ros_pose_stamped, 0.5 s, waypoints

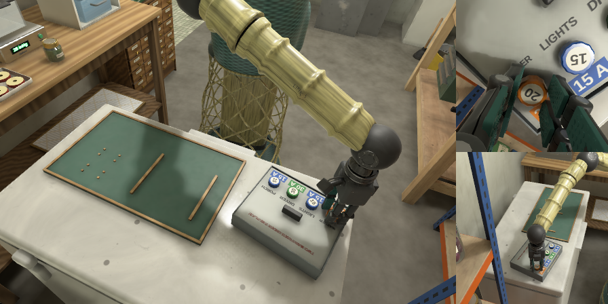R 754 353 75, 0 0 -100, -98 -21 0, 29. Base. Camera 1206 153 694, -67 -12 -73, -24 97 7
pose: {position: {x: 0.7541, y: 0.3535, z: 0.0753}, orientation: {x: -0.777, y: 0.629, z: 0.002, w: 0.000}}
gripper: {position: 0.0291}
base: {forward: 0.0000, left: 0.0000, turn_left: 0.000}

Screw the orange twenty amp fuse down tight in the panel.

pose: {position: {x: 0.7536, y: 0.3526, z: 0.0757}, orientation: {x: -0.775, y: 0.632, z: 0.002, w: 0.000}}
gripper: {position: 0.0442}
